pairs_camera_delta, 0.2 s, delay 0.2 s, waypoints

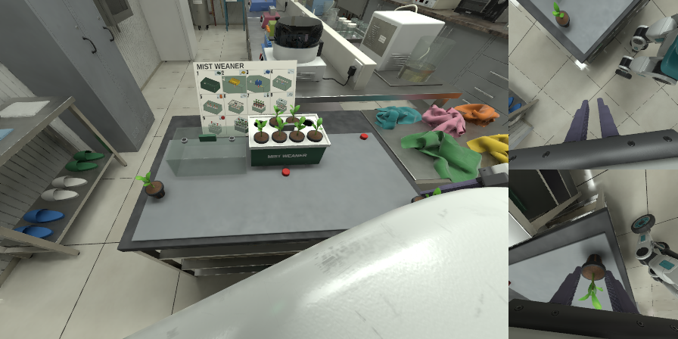R 520 100 507, -44 36 82, -45 70 -55, 53. L -425 142 191, 0 62 78, 83 45 -35, 20. Base. Head -23 52. Camera 529, 0 -62 -78

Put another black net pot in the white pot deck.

R: position x=-10 y=-25 z=-16 rotation rx=+0.0 ry=+0.3 rz=-0.1 grip=-2 | L: position x=+0 y=+1 z=+0 rotation rx=+0.1 ry=+0.0 rz=+0.1 | base forward=+0 left=+0 turn_left=+0.0 | head pan=+0.1 tilt=+0.0
